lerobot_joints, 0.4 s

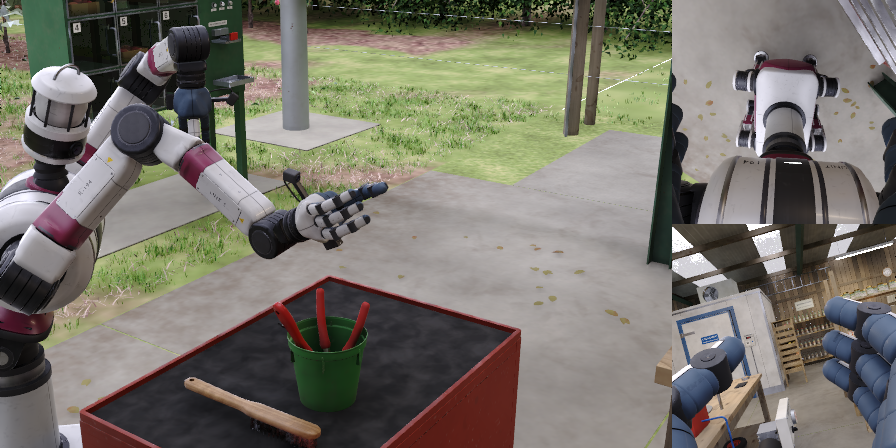R joints 161 -15 -33 99 45 60 94, 722 -501 337, 57 -67 47, -68 -71 -18, 51, tips 0 -35 145, 23 34 147, 0 33 147, -23 34 147. L joints 161 16 88 82 138 108 -18, 457 35 276, 0 0 -100, 0 -100 0, 126, tips 0 76 145, 23 -74 147, 0 -74 147, -23 -74 147. Torso joints 110. Camera 471 -1799 777, 14 93 -34, 99 -16 -1
{"right_j1.pos": 160.6, "right_j2.pos": -14.8, "right_j3.pos": -33.5, "right_j4.pos": 98.9, "right_j5.pos": 45.1, "right_j6.pos": 60.1, "right_j7.pos": 94.1, "right_grip.pos": 40, "right_thumb_x.pos": 0.0, "right_thumb_y.pos": -35.3, "right_thumb_z.pos": 145.1, "right_index_x.pos": 23.0, "right_index_y.pos": 33.9, "right_index_z.pos": 146.7, "right_middle_x.pos": 0.0, "right_middle_y.pos": 33.2, "right_middle_z.pos": 147.1, "right_ring_x.pos": -23.0, "right_ring_y.pos": 33.7, "right_ring_z.pos": 146.7, "left_j1.pos": 160.8, "left_j2.pos": 16.4, "left_j3.pos": 87.8, "left_j4.pos": 81.5, "left_j5.pos": 138.4, "left_j6.pos": 107.8, "left_j7.pos": -17.9, "left_grip.pos": 100, "left_thumb_x.pos": 0.0, "left_thumb_y.pos": 75.7, "left_thumb_z.pos": 144.9, "left_index_x.pos": 23.0, "left_index_y.pos": -74.1, "left_index_z.pos": 146.5, "left_middle_x.pos": 0.0, "left_middle_y.pos": -74.1, "left_middle_z.pos": 146.5, "left_ring_x.pos": -23.0, "left_ring_y.pos": -74.1, "left_ring_z.pos": 146.5, "t1.pos": 110.1}

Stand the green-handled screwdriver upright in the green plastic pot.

{"right_j1.pos": 161.2, "right_j2.pos": -14.0, "right_j3.pos": -18.6, "right_j4.pos": 83.8, "right_j5.pos": 82.4, "right_j6.pos": 58.7, "right_j7.pos": 51.3, "right_grip.pos": 41, "right_thumb_x.pos": 0.0, "right_thumb_y.pos": -36.2, "right_thumb_z.pos": 145.1, "right_index_x.pos": 23.0, "right_index_y.pos": 34.1, "right_index_z.pos": 146.8, "right_middle_x.pos": 0.0, "right_middle_y.pos": 33.4, "right_middle_z.pos": 147.2, "right_ring_x.pos": -23.0, "right_ring_y.pos": 33.9, "right_ring_z.pos": 146.8, "left_j1.pos": 160.6, "left_j2.pos": 16.5, "left_j3.pos": 87.7, "left_j4.pos": 81.7, "left_j5.pos": 138.3, "left_j6.pos": 107.6, "left_j7.pos": -17.9, "left_grip.pos": 100, "left_thumb_x.pos": 0.0, "left_thumb_y.pos": 75.7, "left_thumb_z.pos": 144.9, "left_index_x.pos": 23.0, "left_index_y.pos": -74.1, "left_index_z.pos": 146.5, "left_middle_x.pos": 0.0, "left_middle_y.pos": -74.1, "left_middle_z.pos": 146.5, "left_ring_x.pos": -23.0, "left_ring_y.pos": -74.1, "left_ring_z.pos": 146.5, "t1.pos": 111.3}
